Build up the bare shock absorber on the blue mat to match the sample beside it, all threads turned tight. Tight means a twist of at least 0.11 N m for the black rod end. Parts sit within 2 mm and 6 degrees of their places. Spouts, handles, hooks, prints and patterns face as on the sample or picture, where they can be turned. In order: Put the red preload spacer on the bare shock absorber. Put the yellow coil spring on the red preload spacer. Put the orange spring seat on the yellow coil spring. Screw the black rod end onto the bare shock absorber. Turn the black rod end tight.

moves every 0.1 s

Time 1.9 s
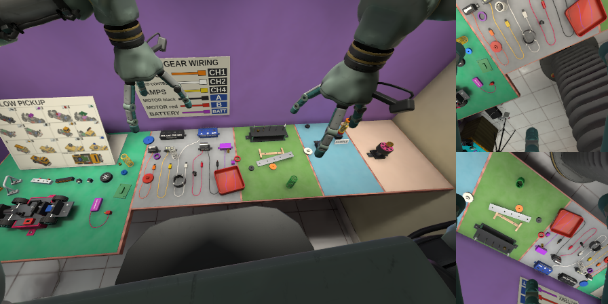C554 R558573323500600500401500486142t500418647i571541647m429541647e611492283 L454571339500600500599500514142t500582647i571459647m429459647e397523299

R499499499 L499499498
B501497496
B504488485
R501499499 L501499499 B508475470
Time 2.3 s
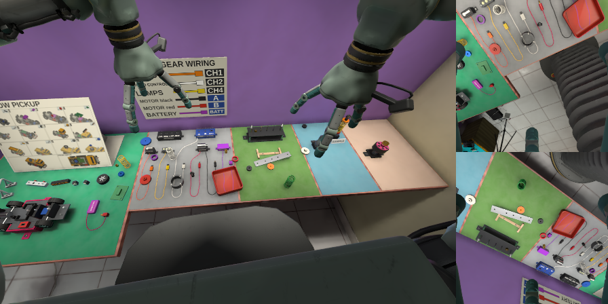C554 R558573324501600500401501486142t500418647i571541647m429541647e612492285 L454571340501600500599499514142t500582647i571459647m429459647e398523299

B512463455
B516452443
B518444433
B519438426
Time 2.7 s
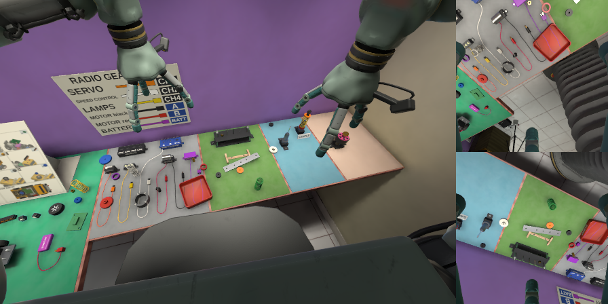C554 R559574323500600500401500486142t500418647i571541647m429541647e609493283 L455571340500600500599500514142t500582647i571459647m429459647e394523295

B518437423
B518438424
B517442429
B516448436
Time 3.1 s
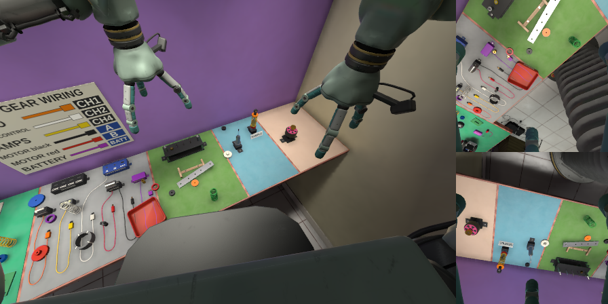C554 R557573322500600500401500485142t500418647i571541647m429541647e607492283 L454571339500600500599500514142t500582647i571459647m429459647e392523295

B513456447
L496499499 B510467460
B507480476
hold
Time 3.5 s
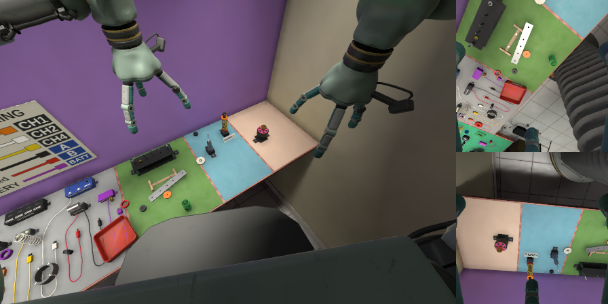C554 R556574322499600500401499486142t500418647i571541647m429541647e608492282 L452571339499600500599501514142t500582647i571459647m429459647e393523297

hold
R494497497
hold
hold
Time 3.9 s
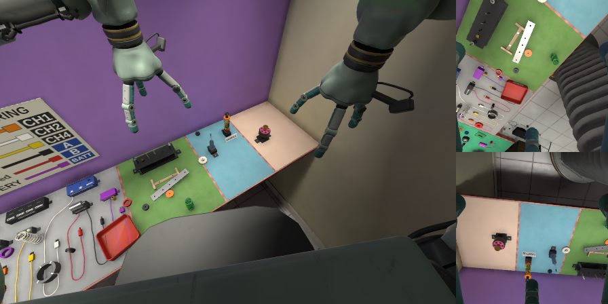C554 R558573323500600500401500485142t500418647i571541647m429541647e613492283 L454571340500600500599500514142t500582647i571459647m429459647e398523300

hold
hold
hold
hold
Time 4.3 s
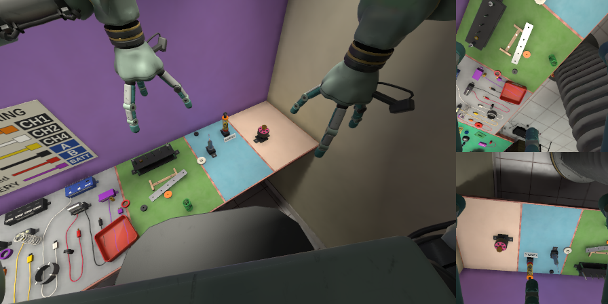C554 R557573323500600500401500486142t500418647i571541647m429541647e611492283 L454571339500600500599500514142t500582647i571459647m429459647e396523299

hold
hold
hold
hold
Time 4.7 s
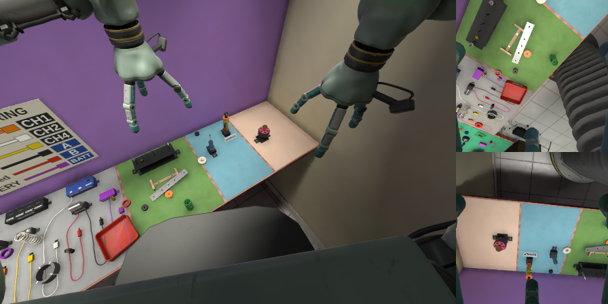C554 R558573323500600500401500486142t500418647i571541647m429541647e612492283 L454571339500600500599500514142t500582647i571459647m429459647e397523299

L499502498500497500500t500494500i495503500m505503500
L495506496500493500500t500488500i489506500m511506500
L486518491500488500500t500489500i490506500m510506500
L477530486500485500500t500491500i491505500m509505500
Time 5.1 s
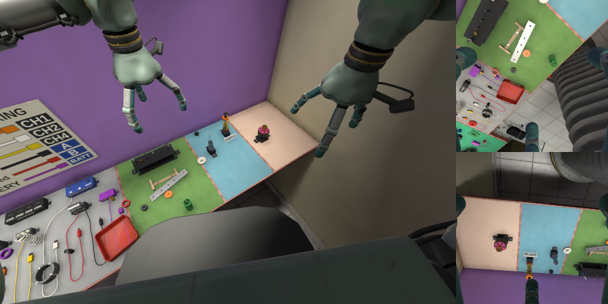C554 R557573323500600500401500486142t500418647i571541647m429541647e611492283 L452574338500600500598500522124t500570647i560465647m440465647e395524299

L470543481500485500500t500494500i490506500m510506500
L466550479500486500500t500495500i490506500m510506500
L464554477500485500500t500495500i491505500m509505500
L463555477500483500500t500493500i490506500m510506500
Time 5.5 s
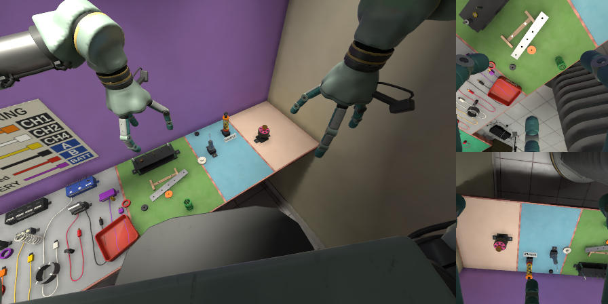C554 R558573323500600500401500486142t500418647i571541647m429541647e612492283 L442590332500600500593500538102t500563647i549472647m451472647e385535294

L463555477500481500500t500492500i490506500m510506500
L464554477500480500500t500492500i490506500m510506500
L464554477500480500500t500492500i490506500m510506500
L464554477500479500500t500491500i490506500m510506500
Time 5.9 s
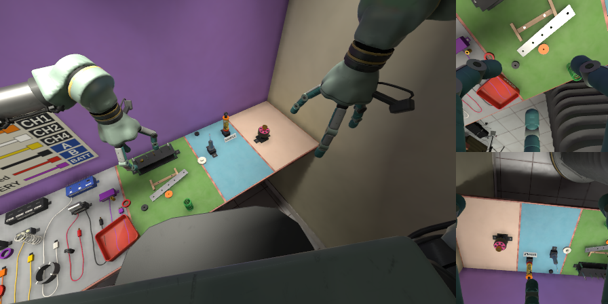C554 R558573323500600500401500486142t500418647i571541647m429541647e612492283 L430608326500600500582500557076t500553647i537479647m463479647e375547285

L463555477500479500500t500491500i489506500m511506500
L463555477500480500500t500489500i490506500m510506500
L463555478500480500500t500488500i495503500m505503500
L464554478500481500500t500488500i496502500m504502500
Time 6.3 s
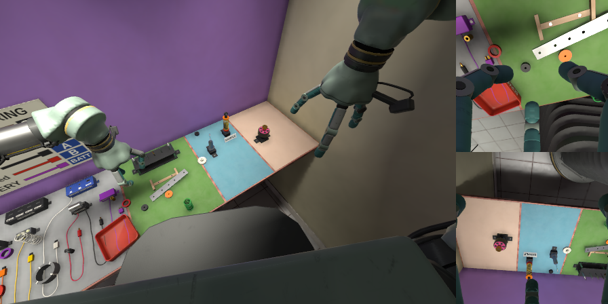C554 R558573323500600500401500486142t500418647i571541647m429541647e612492283 L418626319500600499567500574052t500539647i527484647m473484647e367558273

L464554478501482501500t500494499i498501499m502501499
L465554478501484501500t500497499i493504498m507504498
L467552479501484501500t500496500i499501500m501500500
L470548480500484500500t500497499i497501499m503501499
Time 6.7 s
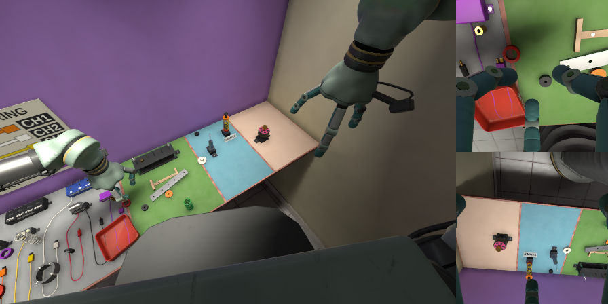C554 R558573323500600500401500486142t500418647i571541647m429541647e612492283 L407643312500600500552500585042t500532646i523487646m477486646e363566262

L478536485500485500500t500493498i493504497m507504497
L486524490500487500500t500499500i500499500m499500500
Lt500497499i497502499m503502499
L498504498t500500501i506497502m495497502
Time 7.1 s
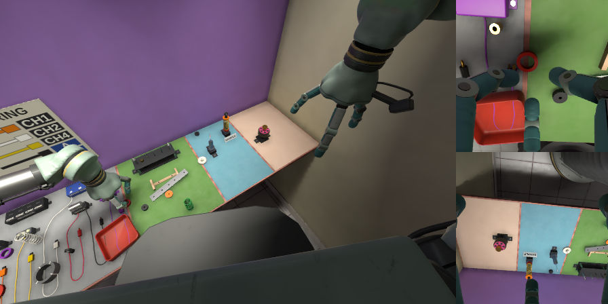C554 R558573323500600500401500486142t500418647i571541647m429541647e612492283 L403651310500600500540500591035t500529645i520488645m479488645e362569257

Lt500500501
hold
Li502499501
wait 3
L501497499
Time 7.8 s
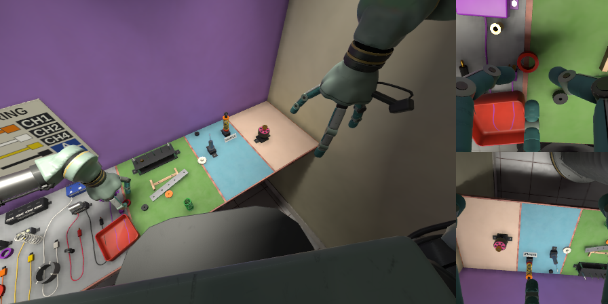C554 R558573323500600500401500486142t500418647i571541647m429541647e612492283 L402651309500600500540500592042t500529646i525485647m476486646e362570257

hold
hold
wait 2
L500503499
L499507499
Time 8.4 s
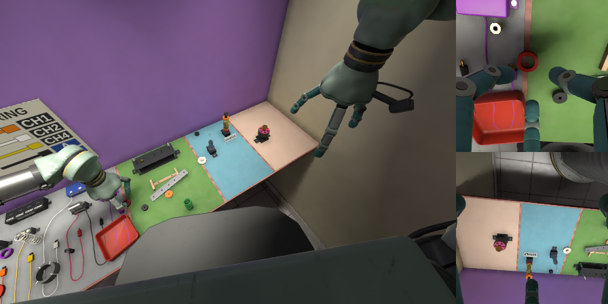C554 R558573323500600500401500486142t500418647i571541647m429541647e612492283 L402651309500600500540500592042t500529646i525485647m476486646e362570257

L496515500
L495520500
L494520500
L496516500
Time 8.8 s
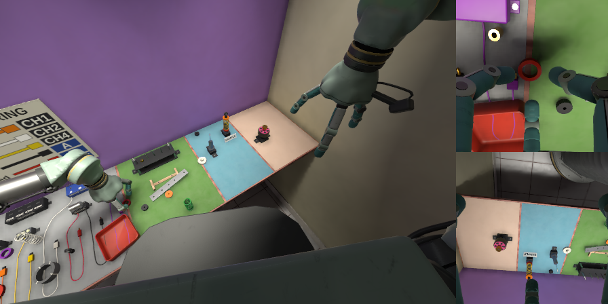C554 R558573323500600500401500486142t500418647i571541647m429541647e612492283 L401657310500600500540500592042t500529646i525485647m476486646e362572257

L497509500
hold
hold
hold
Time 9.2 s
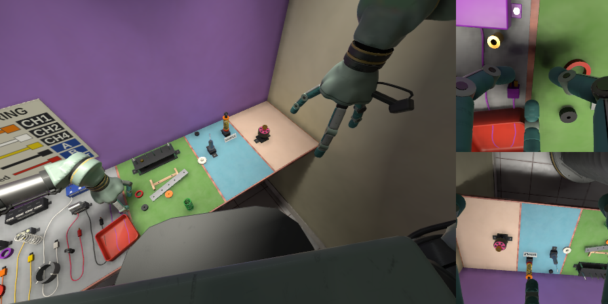C554 R558573323500600500401500486142t500418647i571541647m429541647e612492283 L400660310500600500540500592042t500529646i525485647m476486646e363573257

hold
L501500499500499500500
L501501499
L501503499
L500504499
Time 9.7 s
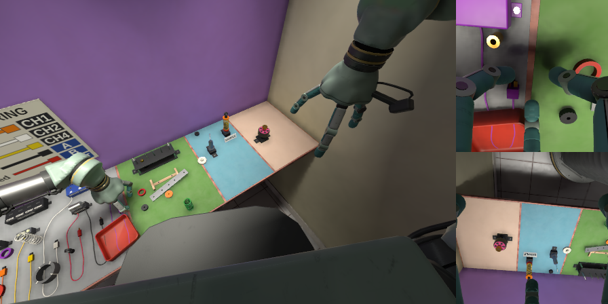C554 R558573323500600500401500486142t500418647i571541647m429541647e612492283 L400660310500600500539500592042t500529646i525485647m476486646e363574257

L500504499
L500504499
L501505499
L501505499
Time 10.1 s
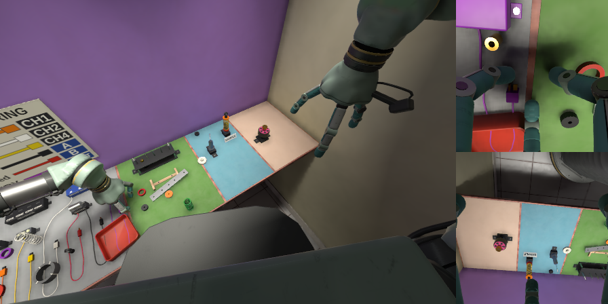C554 R558573323500600500401500486142t500418647i571541647m429541647e612492283 L400662310500600500539500592042t500529646i525485647m476486646e363574257

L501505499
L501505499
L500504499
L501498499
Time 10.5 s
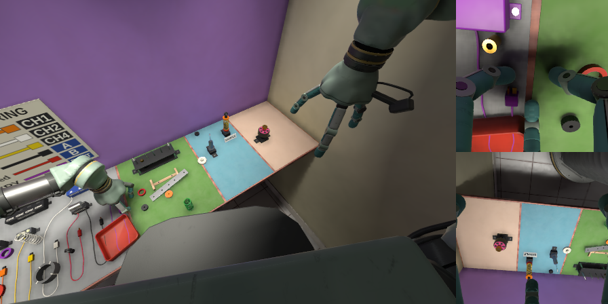C554 R558573323500600500401500486142t500418647i571541647m429541647e612492283 L400663310500600500539500592042t500529646i525485646m476486646e363575257

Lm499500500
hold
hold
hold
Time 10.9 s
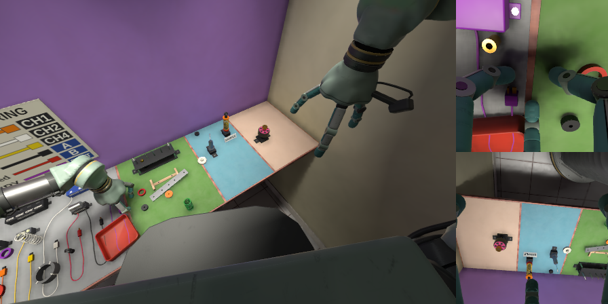C554 R558573323500600500401500486142t500418647i571541647m429541647e612492283 L400663310500600500539500592043t500529646i525485647m475486646e364575257

hold
L500493499
L501486500500499500500
L503473502500497500500
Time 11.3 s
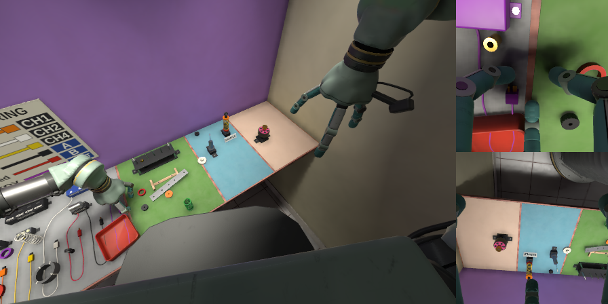C554 R558573323500600500401500486142t500418647i571541647m429541647e612492283 L400662310500600500539500592043t500529646i525485647m475486646e363574257

L507463506500495500500
L517461516500492500500
L527470525500490500500
L532491529500490500500
